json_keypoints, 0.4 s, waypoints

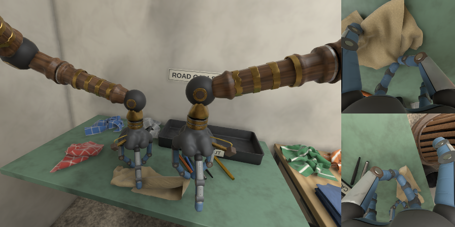R 411 -164 98, 0 0 -100, -35 94 0, 0, tips 0 -10 175, 115 0 177, 0 8 174, -116 0 177. L 497 73 15, 0 0 -100, -51 86 0, 2, tips 0 12 175, 118 0 176, 0 -10 174, -127 0 173. Base. Camera -42 -196 485, 90 22 -36, 26 -96 6
{"right": {"points": [410.3, -163.9, 218.4, 414.2, -173.0, 98.4, 407.3, -154.3, 98.4], "thumb": [0.0, -10.2, 175.4], "index": [115.2, -0.2, 176.8], "middle": [-0.4, 8.0, 174.5], "ring": [-115.7, -0.1, 177.2]}, "left": {"points": [497.1, 72.6, 134.9, 491.5, 82.2, 14.9, 502.8, 63.0, 14.9], "thumb": [0.0, 11.9, 174.8], "index": [117.6, -0.2, 176.1], "middle": [-0.3, -10.0, 174.3], "ring": [-126.8, 0.1, 172.5]}, "base": [0.0, 0.0, 0.000]}

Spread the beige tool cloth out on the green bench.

{"right": {"points": [410.4, -164.0, 218.3, 414.3, -173.2, 98.3, 407.4, -154.5, 98.3], "thumb": [0.0, -6.2, 173.1], "index": [115.2, -0.3, 176.8], "middle": [0.1, 2.6, 170.5], "ring": [-115.5, 0.0, 177.3]}, "left": {"points": [496.8, 72.6, 133.4, 492.0, 81.1, 13.4, 502.1, 63.9, 13.4], "thumb": [0.0, 8.9, 173.8], "index": [116.1, -0.2, 176.8], "middle": [0.4, -2.7, 171.0], "ring": [-129.8, 0.1, 170.8]}, "base": [0.0, 0.1, 0.000]}
